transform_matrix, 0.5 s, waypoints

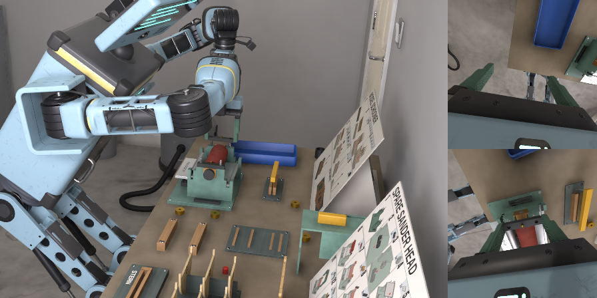R 432 21 133, 1 0 -100, 100 0 1, 74. L 386 281 211, 0 0 -100, 0 -100 0, 110. Base. Camera 699 -1559 752, -15 91 -38, 98 18 4
right matrix: 0.000 1.000 0.011 0.432 1.000 0.000 -0.002 0.021 -0.002 0.011 -1.000 0.133; gripper: 0.074
left matrix: 1.000 0.001 0.002 0.386 0.001 -1.000 -0.002 0.281 0.002 0.002 -1.000 0.211; gripper: 0.110
base: 0.000 0.000 0.000

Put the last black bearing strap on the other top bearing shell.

right matrix: 0.000 1.000 0.010 0.432 1.000 0.000 -0.002 0.020 -0.002 0.010 -1.000 0.121; gripper: 0.066
